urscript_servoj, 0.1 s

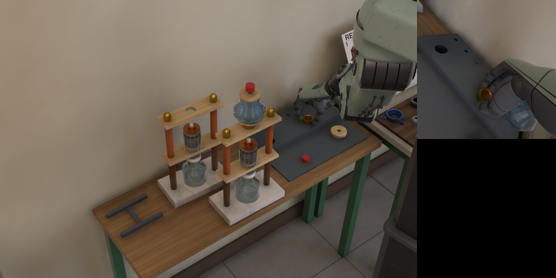R joints 54 33 40 38 -59 -78, 532 -420 53, 0 0 -100, 99 13 0, 32, tips 20 31 149, 31 81 150, 8 82 150, -14 49 78. Torso joints 729. Base. Camera -410 994 1509, 53 -51 -68, -71 -71 -2
servoj([0.9400, 0.5680, 0.6942, 0.6668, -1.0265, -1.3545])
rq_move(185)
set_thumb([0.020, 0.031, 0.149])
set_index([0.031, 0.081, 0.150])
set_middle([0.008, 0.082, 0.150])
set_ring([-0.014, 0.049, 0.078])
set_torso([0.729])
set_base([0.000, 0.000, 0.0000])

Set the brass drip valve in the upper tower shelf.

servoj([0.9381, 0.5445, 0.7713, 0.6461, -1.0625, -1.3075])
rq_move(220)
set_thumb([0.021, 0.053, 0.143])
set_index([0.030, 0.072, 0.148])
set_middle([0.008, 0.073, 0.147])
set_ring([-0.014, 0.049, 0.074])
